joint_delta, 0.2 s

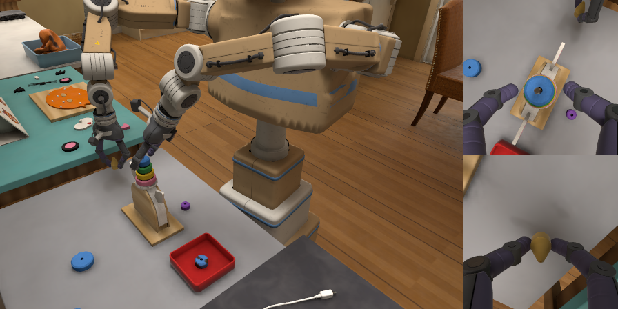R joints 103 33 -128 96 -58 6 -143, 404 -298 80, 0 0 -100, 42 -91 0, 18, tips 0 -17 146, 0 17 146. L joints 107 -3 -112 82 -40 10 -158, 436 -90 208, 16 -48 -86, -95 -32 1, 50, tips 0 34 146, 0 -33 146. Torso joints 484. Base. Camera 858 548 704, -64 -54 -55, -65 76 1

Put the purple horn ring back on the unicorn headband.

R500500500501500500500485t500505498i500494498 L517511512533482481535501t500500500i500500500
